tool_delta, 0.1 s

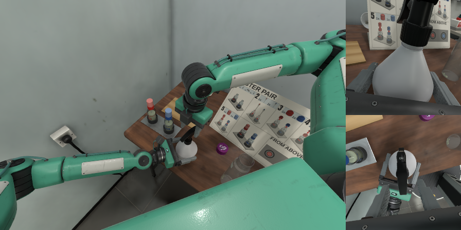R 62 430 301, 0 100 0, 73 0 -68, 50. L 70 590 307, 92 21 33, 34 0 -94, 91. Base. Head -18 49. Camera 667, 0 76 65, 100 0 0

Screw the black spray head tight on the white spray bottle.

R501499501500500445500 L500500500500500500497 B500500500
